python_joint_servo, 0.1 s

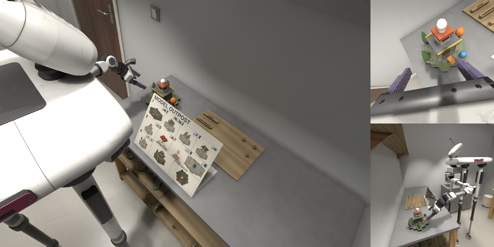R joints -109 83 88 93 70 55 42, 646 438 155, 68 -20 -71, -30 -95 -3, 110. Torso joints 685. Base. Camera 105 -461 931, 49 46 -74, 74 -67 7
arm.servo_j([-1.901, 1.446, 1.533, 1.628, 1.220, 0.967, 0.739])
arm.gripper.move(0.110)
torso.move(0.685)
base.move(0.000, 0.000, 0.000)

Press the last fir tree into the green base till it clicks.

finish()
